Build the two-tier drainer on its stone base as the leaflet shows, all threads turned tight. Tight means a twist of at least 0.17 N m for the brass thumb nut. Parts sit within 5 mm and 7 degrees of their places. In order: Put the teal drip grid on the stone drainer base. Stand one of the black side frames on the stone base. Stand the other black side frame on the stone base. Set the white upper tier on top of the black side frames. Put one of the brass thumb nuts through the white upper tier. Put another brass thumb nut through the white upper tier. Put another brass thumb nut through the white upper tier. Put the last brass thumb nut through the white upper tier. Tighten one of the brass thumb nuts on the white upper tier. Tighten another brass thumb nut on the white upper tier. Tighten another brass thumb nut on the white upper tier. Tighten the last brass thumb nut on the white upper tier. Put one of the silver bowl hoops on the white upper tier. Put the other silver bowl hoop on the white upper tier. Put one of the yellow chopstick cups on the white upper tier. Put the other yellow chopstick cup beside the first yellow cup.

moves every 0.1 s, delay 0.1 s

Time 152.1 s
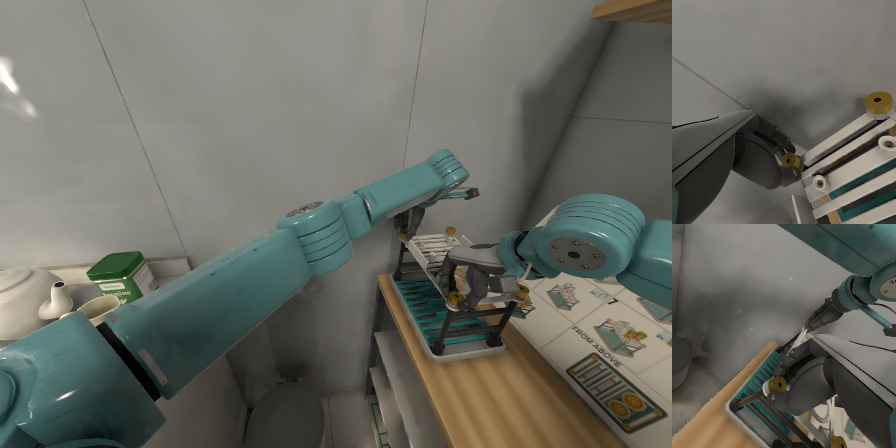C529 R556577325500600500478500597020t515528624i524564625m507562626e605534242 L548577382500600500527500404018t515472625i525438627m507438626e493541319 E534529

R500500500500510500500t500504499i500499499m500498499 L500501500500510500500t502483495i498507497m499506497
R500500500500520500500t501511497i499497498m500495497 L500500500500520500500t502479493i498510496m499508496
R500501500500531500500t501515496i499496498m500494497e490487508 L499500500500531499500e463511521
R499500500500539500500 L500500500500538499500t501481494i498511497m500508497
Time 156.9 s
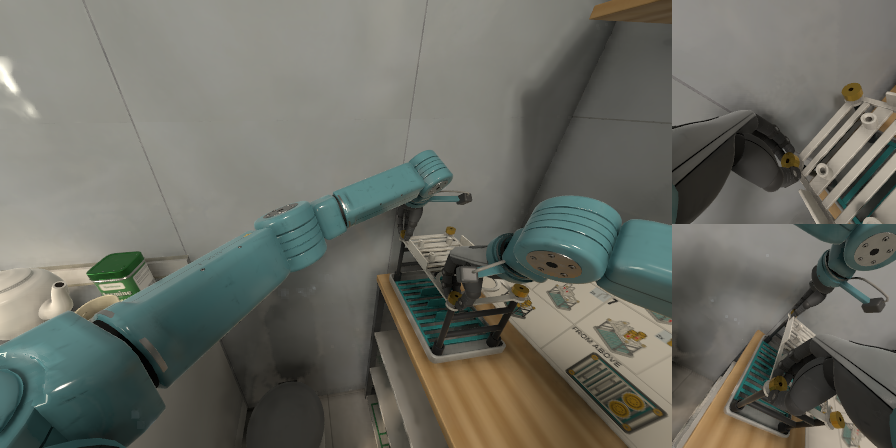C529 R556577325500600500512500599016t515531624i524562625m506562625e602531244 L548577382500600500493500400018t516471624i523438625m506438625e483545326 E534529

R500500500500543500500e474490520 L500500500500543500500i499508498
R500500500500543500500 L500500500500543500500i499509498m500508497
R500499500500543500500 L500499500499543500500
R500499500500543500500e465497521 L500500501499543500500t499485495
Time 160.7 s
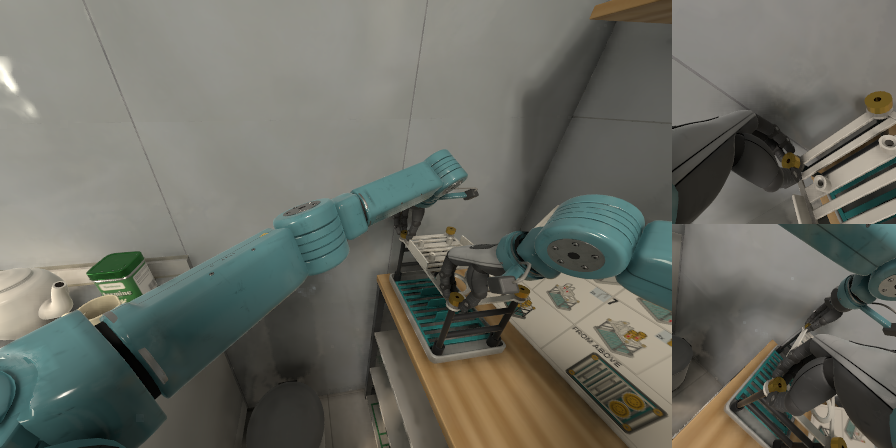C529 R556577324500600500479500598018t515528624i524561626m507562625e604534242 L548577382500600500526500403019t515472624i524437625m506439625e491541320 E534529

R500500500500531499500i499493498m500494498 L500500500500530500500
R500500500500538500500 L500500500500538500500i499509498m500509497e463507519
R500500500500542500500t503513497 L500500500500542500500
R500499500500543500500m499493497e473488520 L500500500500543500500t500484495
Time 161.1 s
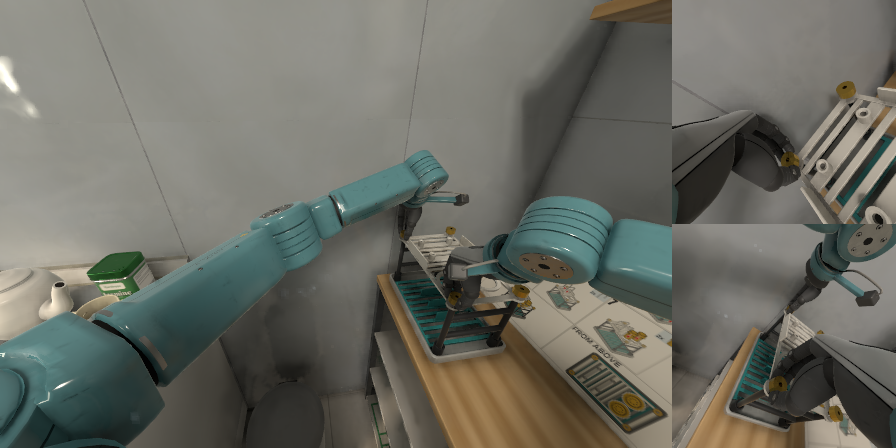C529 R556577324501600500520500598016t514530624i525561625m507562625e600530245 L548577382500600500485500401016t516470624i524438625m506439625e479545327 E534529

R500499501501543500500t503515496i498492498m499492497 L500500500499543500500i498508497
R500500501501543500500t503517495i498491497 L500500500499543500500
R500500500500543500500t504518494m500491496 L500500500500542500500
R500500500500540500500e466500519 L500500500500540500500
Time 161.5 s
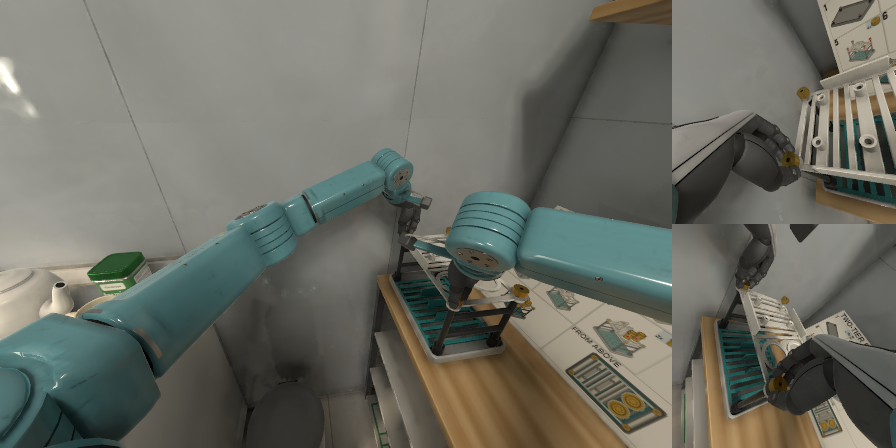C529 R557577325500600500568500573016t514530624i525561626m506562625e589527254 L548578382500600500436500424016t516470624i524438625m506439625e470547331 E534529

R499500499500525500500 L500500500500526500500
hold
R500499500500501500500
hold
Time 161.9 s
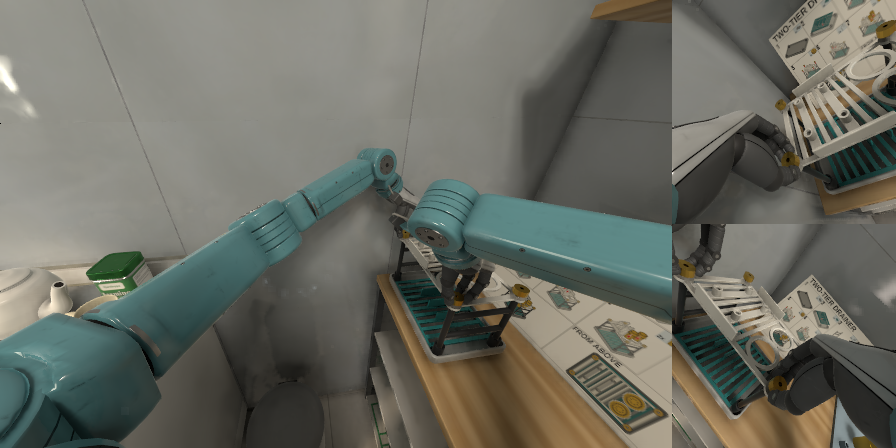C529 R556577324500600500594500535016t515530624i525561626m506561625e579527259 L548577381500600500408500460016t516470624i524438625m506439625e471546330 E534529

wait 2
Rt502513496i498492497m500494497 Lt500487496i499506498m500506497
Rt501504499i499497499m500498499 Lt500496499i500502499m500502499
R500498500500498500500t500499500i500501500m500501500 L500498500500498500500t500501500i500499500m500499500
R500497500500495500500t500499500i500501500m500501500 L500497500500495500500t500501500i500499500m500499500
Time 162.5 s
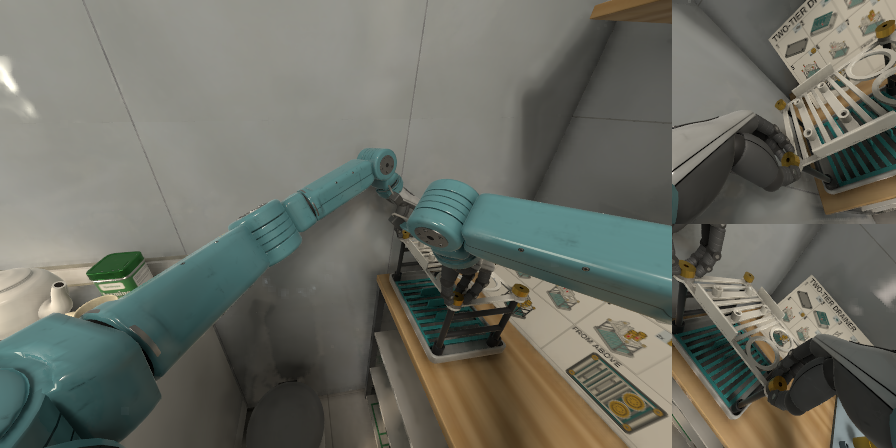C529 R556577324500600500593500536017t515530624i525561626m507562625e579527259 L548577382500600500408500460017t516470624i524438625m507439625e471546330 E534529

R500497500500488500500t500499500i500502500m500502500 L500498500500488500500t500502500i500498500m500498500
R500499499500479500500t500498500i500502500m500502500 L499499500500478500500t500502500i500498500m500498500
R500500500500464500500t500495500i500507500m500506500 L500500499500464500500t500505500i500494500m500493500
R500501500499451500500t500494500i499507500m500507500e538501476 L500501499500452500500m500493500
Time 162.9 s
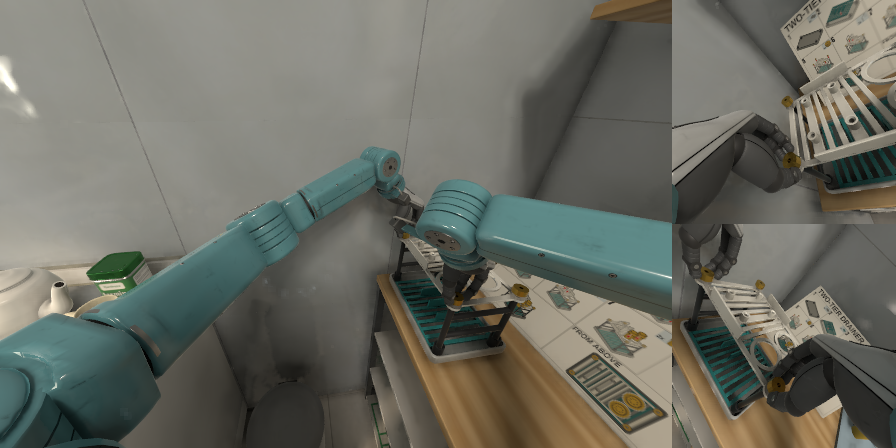C529 R556576325500600500588500547021t515528624i525563626m507564625e583526257 L548577382500600500414500448021t516473624i524435625m507437626e470547331 E534529

R501501499499445500500t500496500m500505500 L501500500500445500500t499503500
R501500499500445501500t500499500 L501499500500444500500
R501500500500449501500e528511477 L501499500501448500500
R500500500500454501500 L501500500501453500500
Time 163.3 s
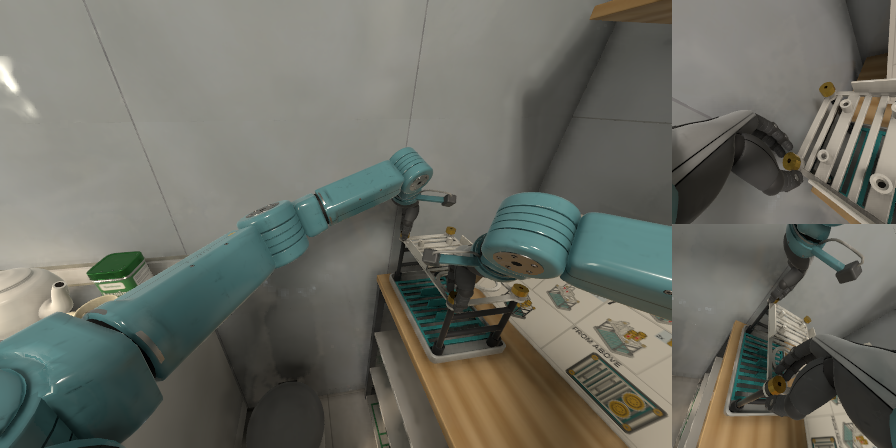C529 R556576324501600499527500596033t515523624i524570626m507570625e599529246 L548577382500600499477499403032t515477624i524430625m507430626e477545328 E534529

R500499501501464500500 L500500500500464500500
R501500501501481500500 L500500499500481500500
hold
hold
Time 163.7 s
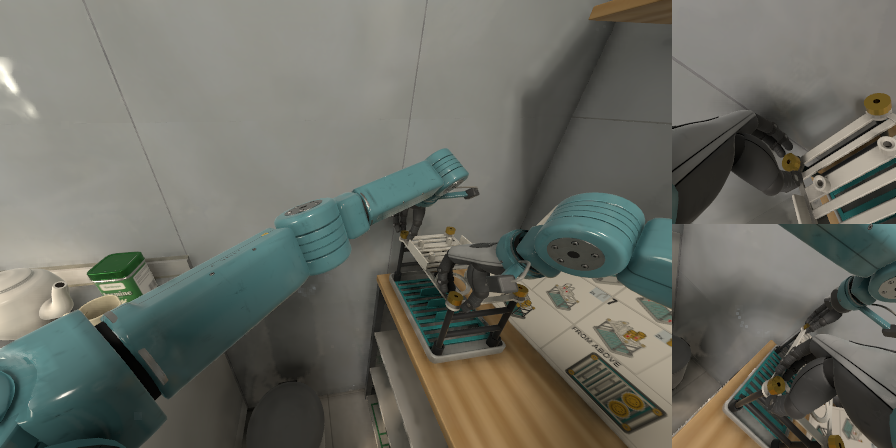C529 R556576325501600501477499597033t515523624i524571626m507570625e604533242 L548577382500600500528500404032t515477624i524430625m507430626e492540320 E534529

hold
L500501500
hold
R500501499
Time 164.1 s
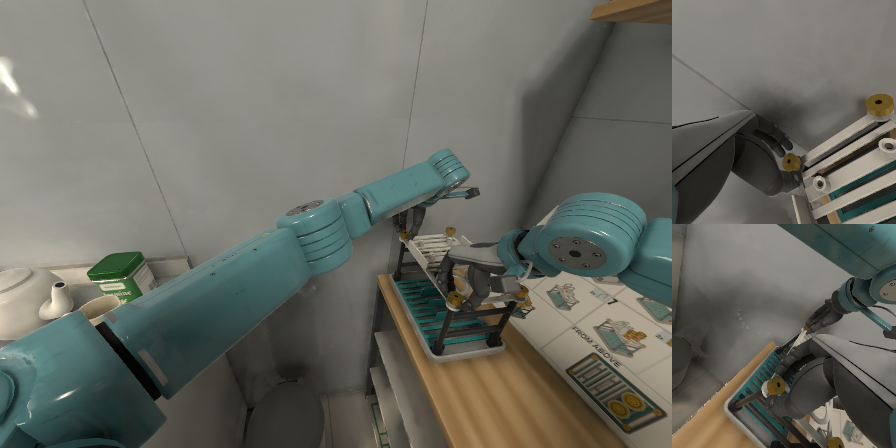C529 R557576325501600501477500597033t515523624i524571626m507570625e604533242 L548577382500600500528500404032t515477624i524430625m507430626e493541319 E534529

hold
hold
hold
R500501500t500505500i500494500m500495500 L500501500t500495500i500504500m500506499
R500502500 L500502500
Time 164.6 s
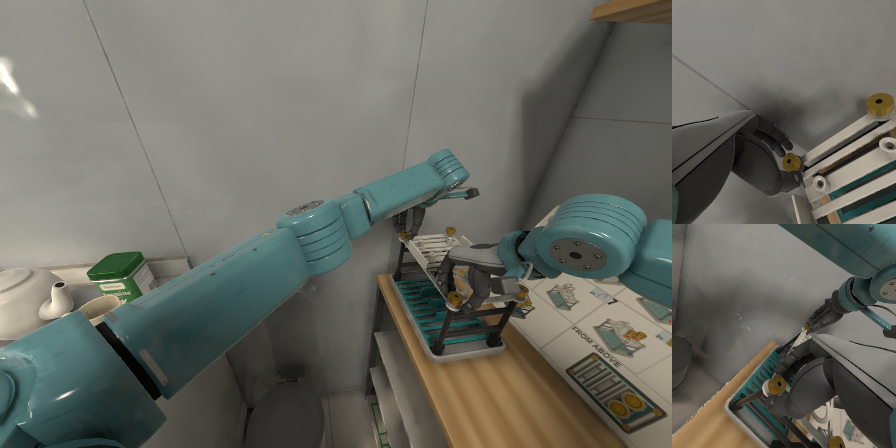C529 R557577324501600500477500597033t515523624i524571626m507570625e605533242 L548577382500600500528500404032t515477624i524430625m507430626e493541320 E534529

R500502500t500505500i500493500m500495500 L500502500500501500500i500504500m500505500
R500501500499501500500t500504500i500493500m500494500 Lt500496500i500504500m500504500
Rt500504500i500493500m500495500 Li500504500m500504500
Rt500499500i500499499m500494500 Lt500497500i500504500m500505500
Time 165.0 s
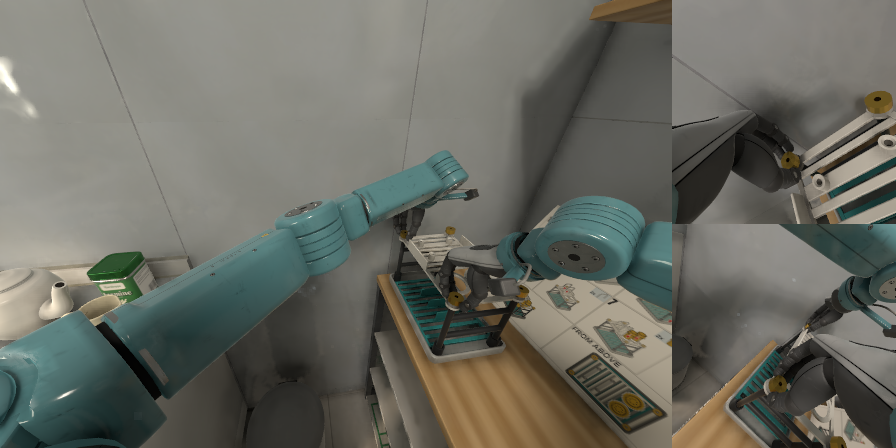C529 R557577324501600500477500597021t515528624i524564626m507565626e605533242 L548577382500600500527500404022t515472624i524434625m507436625e492541320 E534529

Rt501504499i499496499m500498499 L500500500500501500500t500501500i500505500m499500500
R500500500500502500500t501512497i499494498m500496498 L500500500500503500500t500496499i499501499m500501499
R500500500501510500500t502518495i498491498m499495497 L500500500500510500500t501488497i499503499m500504498
R500500500501520500500t501514496i499493498 L500500500500520500500t501482495i498505498m500507497
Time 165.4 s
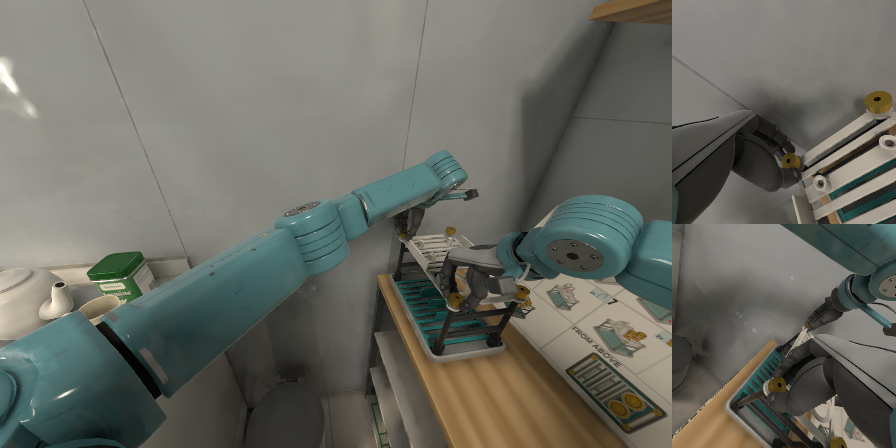C529 R557577324501600499479501598019t515528624i524561626m507562626e604533242 L548577382500600500526500403020t515473624i524438626m506438625e491541320 E534529

R500500500500531500500t501514496i499491497m499494497 L500500500500531500500t501487497i499505499m500505498
R500500500500539500500e483486514 L500500500499538500500i499507498m500506498
R500500500500542500500t503514496i498491497m500494498 L500500500499542500500t500488497m500507498
R500500500500543500500 L500500500500543500500t500489497m500506498
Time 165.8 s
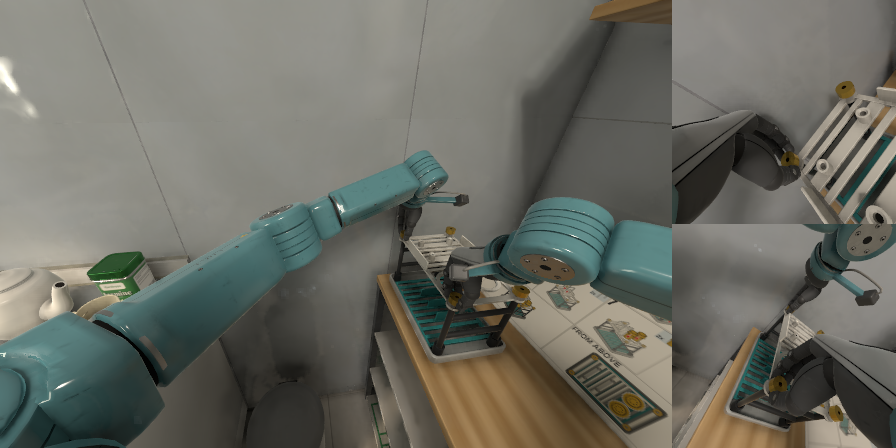C529 R557577324501600500520500598016t513530624i525560626m506561625e601530245 L548577382500600500485500401017t516469624i524437625m506438625e479546327 E534529

R500500501500543500500t504515496e470491521 L500500500500542500500t500488496
R500500501500543500500i498491497 L500500500500542500500
R500500500500543500500 L500500501500543500500t499488497
R500500500500540500500t505516495m500494497 L500500501500540500500t499488496
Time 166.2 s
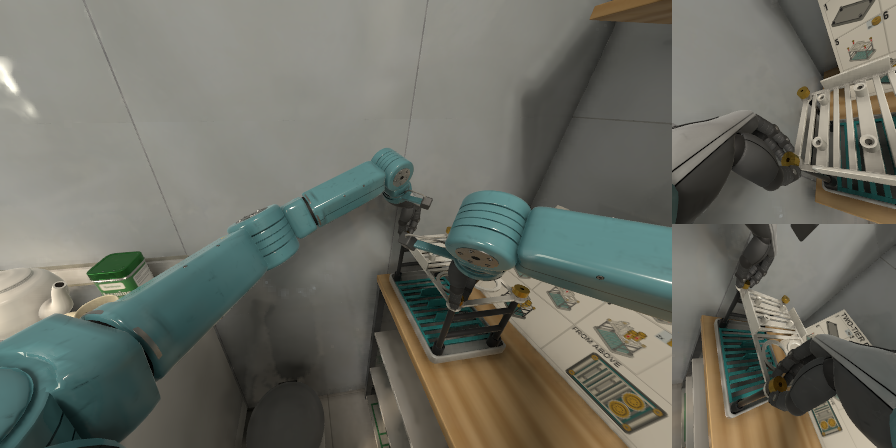C529 R557577324500600500574500568016t513530624i525560626m506561625e588526254 L548577381500600500430500429017t516470624i524437625m507439625e470549330 E534529

R500500500500525500500t505517495 L500500500500525500500t499486496i499507498m499507497
Ri497490497 L500500499500510500500t500484495i499508498
Lt499486496i499507498
Rm500493498 Lt499489497i499505499m500505498
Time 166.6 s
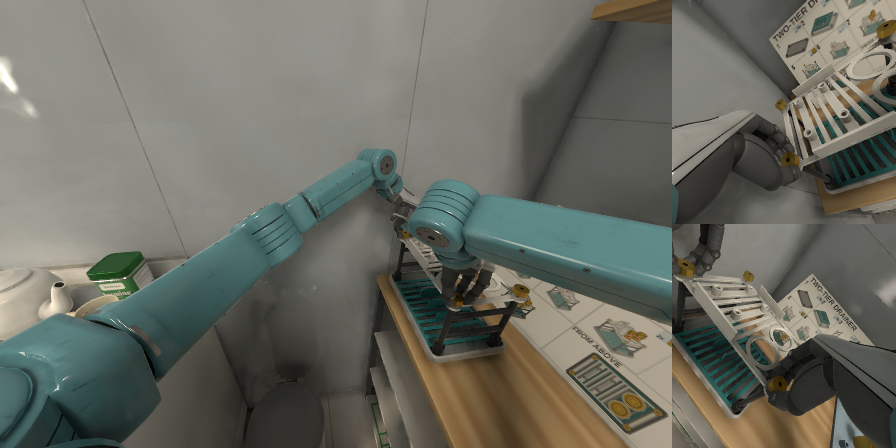C529 R557577324500600500594500535016t514530624i525561626m506561625e579527259 L548577381500600500408500460016t516470624i524437625m506439625e472547330 E534529

Rt504518494i498489496
Li499505498
R500499500m500493497 Li499506498
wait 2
Rt503514496i498491497m500495498 Lt499491498i499504499m500504499
Rt501505499i499497499m500498499 L500499500500499500500t500497500i500501500m500501500
R500498501500498500500t500499500i500501500m500501500 L500499500500498500500t500501500i500499500m500499500
